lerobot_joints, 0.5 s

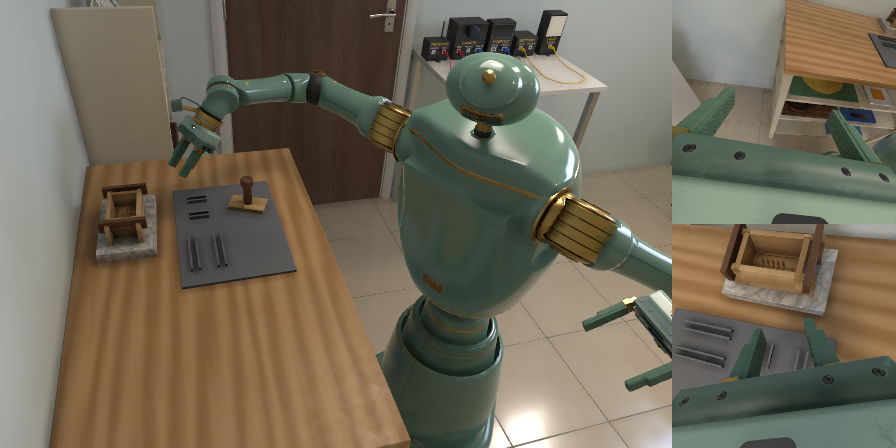R joints 129 100 -108 102 -116 70 -15, 491 -576 992, 64 -3 -77, -3 -100 1, 47. L joints -45 30 97 140 -81 92 -62, 254 410 1063, 76 -44 -48, -51 -86 -2, 110. Torso joints 248. Base. Camera 978 507 1728, -55 -57 -62, -75 66 6
{"right_j1.pos": 129.4, "right_j2.pos": 100.3, "right_j3.pos": -108.3, "right_j4.pos": 102.2, "right_j5.pos": -115.8, "right_j6.pos": 70.4, "right_j7.pos": -14.5, "right_grip.pos": 43, "left_j1.pos": -44.7, "left_j2.pos": 30.2, "left_j3.pos": 96.9, "left_j4.pos": 139.6, "left_j5.pos": -81.4, "left_j6.pos": 92.2, "left_j7.pos": -62.3, "left_grip.pos": 100, "t1.pos": 248.2, "forward.pos": 0.0, "left.pos": 0.0, "turn_left.pos": 0.0}

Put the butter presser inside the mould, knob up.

{"right_j1.pos": 129.5, "right_j2.pos": 114.9, "right_j3.pos": -99.8, "right_j4.pos": 114.8, "right_j5.pos": -107.6, "right_j6.pos": 87.5, "right_j7.pos": -44.3, "right_grip.pos": 53, "left_j1.pos": -44.7, "left_j2.pos": 30.2, "left_j3.pos": 96.8, "left_j4.pos": 139.6, "left_j5.pos": -81.5, "left_j6.pos": 92.2, "left_j7.pos": -62.3, "left_grip.pos": 100, "t1.pos": 248.5, "forward.pos": 0.0, "left.pos": 0.1, "turn_left.pos": 0.0}
